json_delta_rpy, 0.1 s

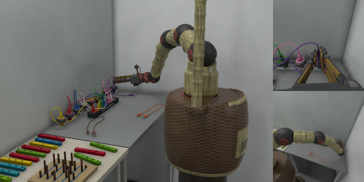R 835 -444 94, 96 23 -16, 23 -97 0, 11. Base. Camera -595 1581 734, 51 -81 -28, -85 -53 0

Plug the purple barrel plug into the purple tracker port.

{"arm": {"position": {"x": -0.6, "y": 0.0, "z": -1.3}, "rotation": {"roll": -0.1, "pitch": -0.7, "yaw": 0.0}, "grip": 0.00}}
